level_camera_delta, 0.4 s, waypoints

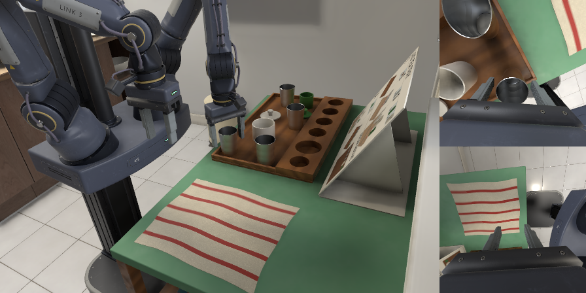R -164 352 660, 0 100 0, -87 0 50, 49. L -26 514 905, 0 100 0, -90 0 -43, 80. Base. Camera 571, -5 51 86, 99 10 0

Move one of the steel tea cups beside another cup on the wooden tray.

R500500500 L501500500500500500451 B500500500
